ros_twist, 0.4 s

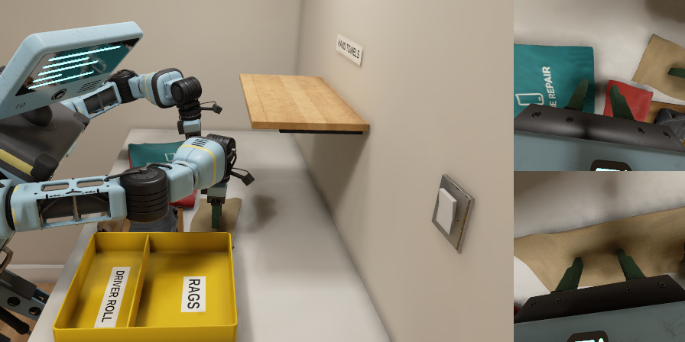R 573 75 14, -1 1 -100, -12 -99 -1, 63. L 518 311 112, 17 1 -99, 0 -100 -1, 40. Base. Camera 529 -1074 661, 12 91 -40, 99 -11 5

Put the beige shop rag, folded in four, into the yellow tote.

right_twist: {linear: {x: 0.000, y: -0.001, z: -0.005}, angular: {x: 0.00, y: -0.03, z: 0.02}}
right_gripper: {position: 0.057}
left_twist: {linear: {x: 0.000, y: 0.000, z: 0.000}, angular: {x: 0.00, y: 0.00, z: 0.00}}
left_gripper: {position: 0.040}
cmd_vel: {linear: {x: 0.000, y: 0.000}, angular: {z: 0.000}}
